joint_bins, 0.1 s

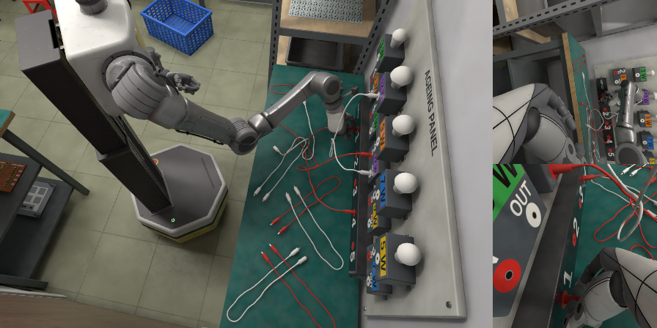R joints 33 9 -6 75 -18 -94 159, 738 -361 895, 74 -9 -66, -53 -69 -50, 0, tips 18 40 122, 19 62 123, 7 49 68, -11 47 60. L joints -43 23 -15 127 110 -39 17, 237 87 878, 10 -96 27, -90 3 43, 11, tips 16 -31 123, 18 -70 124, 7 -47 80, -11 -44 71. Torso joints 796. Base. Camera 140 -790 1868, 16 42 -90, 92 -39 -2

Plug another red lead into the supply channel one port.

128 128 128 128 128 128 128 0 128 128 128 128 128 128 128 128 128 128 128 128 128 128 128 128 128 128 128 27 128 128 128 128 128 128 128 128 128 128 128 128 128 128 128 128
